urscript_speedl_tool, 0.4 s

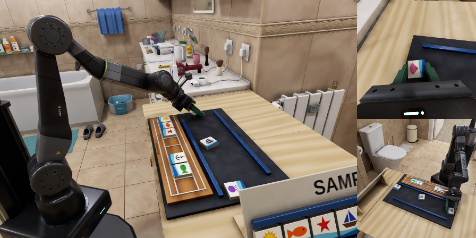R 55 401 851, 62 72 32, 45 0 -89, 47. Base. Camera 430, -3 45 89, 100 6 0

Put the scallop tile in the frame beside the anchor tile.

speedl(in_tool([0.047, 0.018, -0.071, -0.12, 0.00, 0.13]), a=5)
rq_move(169)
set_base([0.000, 0.000, 0.000])
